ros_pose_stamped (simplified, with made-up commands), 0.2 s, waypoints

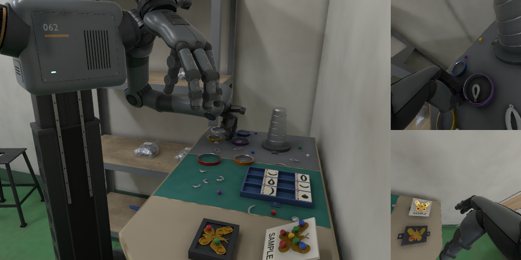R 586 17 333, 0 0 -100, 100 0 0, 96, tips 17 -13 122, 29 106 123, 6 107 125, -18 107 121. L 182 545 17, -8 0 -100, 43 -90 -3, 11, tips 17 -34 123, 25 -63 124, 6 -60 124, -13 -41 64. Base. Camera 972 -285 440, -73 60 -33, 63 77 1
right_pose: {position: {x: 0.5861, y: 0.0172, z: 0.3333}, orientation: {x: -0.707, y: -0.707, z: 0.000, w: 0.000}}
right_gripper: {position: 0.0960}
right_thumb: {thumb_x: 0.0169, thumb_y: -0.0127, thumb_z: 0.1219}
right_index: {index_x: 0.0291, index_y: 0.1060, index_z: 0.1235}
right_middle: {middle_x: 0.0056, middle_y: 0.1070, middle_z: 0.1246}
right_ring: {ring_x: -0.0180, ring_y: 0.1068, ring_z: 0.1211}
left_pose: {position: {x: 0.1822, y: 0.5446, z: 0.0172}, orientation: {x: -0.974, y: -0.221, z: 0.040, w: 0.008}}
left_gripper: {position: 0.0107}
left_thumb: {thumb_x: 0.0165, thumb_y: -0.0340, thumb_z: 0.1234}
left_index: {index_x: 0.0249, index_y: -0.0625, index_z: 0.1242}
left_middle: {middle_x: 0.0056, middle_y: -0.0599, middle_z: 0.1239}
left_ring: {ring_x: -0.0132, ring_y: -0.0405, ring_z: 0.0638}
base: {forward: 0.0000, left: 0.0000, turn_left: 0.000}

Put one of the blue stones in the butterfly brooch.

right_pose: {position: {x: 0.5863, y: 0.0171, z: 0.3332}, orientation: {x: -0.707, y: -0.707, z: 0.000, w: 0.000}}
left_pose: {position: {x: 0.1814, y: 0.5446, z: 0.0306}, orientation: {x: -0.975, y: -0.218, z: 0.039, w: 0.008}}
left_gripper: {position: 0.0132}
left_thumb: {thumb_x: 0.0166, thumb_y: -0.0321, thumb_z: 0.1235}
left_index: {index_x: 0.0249, index_y: -0.0614, index_z: 0.1247}
left_middle: {middle_x: 0.0056, middle_y: -0.0613, middle_z: 0.1239}
left_ring: {ring_x: -0.0132, ring_y: -0.0405, ring_z: 0.0662}
base: {forward: 0.0003, left: 0.0000, turn_left: 0.000}
